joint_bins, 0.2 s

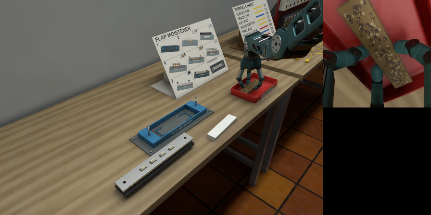R joints 30 37 43 -20 -46 -154, 531 -303 28, -7 -2 -100, -66 75 4, 37, tips 0 -22 151, 31 18 153, -19 11 150. Torso joints 815. Base. Camera -81 563 590, 71 -43 -56, -55 -84 -5

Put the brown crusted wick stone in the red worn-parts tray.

128 130 122 126 132 131 39 128 120 131 136 131 132 120 132 131 128 128 128 128
